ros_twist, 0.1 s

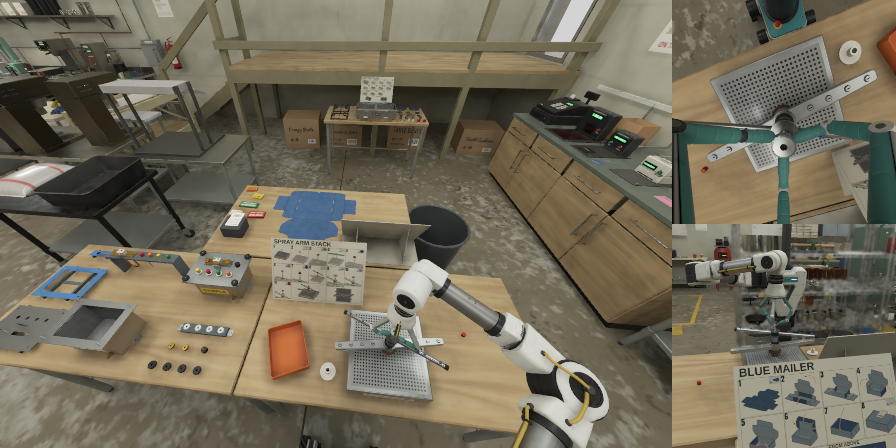R 489 -149 176, 0 0 -100, 75 66 0, 26, tips 0 -19 167, 16 10 166, -18 9 167. Base. Camera 171 3 981, 72 9 -68, 13 -99 0

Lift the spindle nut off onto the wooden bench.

twist: {linear: {x: 0.021, y: -0.043, z: 0.081}, angular: {x: 0.00, y: 0.00, z: -0.13}}
gripper: {position: 0.011}
thumb: {thumb_x: 0.000, thumb_y: 0.000, thumb_z: 0.000}
index: {index_x: 0.000, index_y: 0.000, index_z: 0.000}
middle: {middle_x: 0.000, middle_y: 0.000, middle_z: 0.000}
cmd_vel: {linear: {x: 0.000, y: 0.000}, angular: {z: 0.00}}
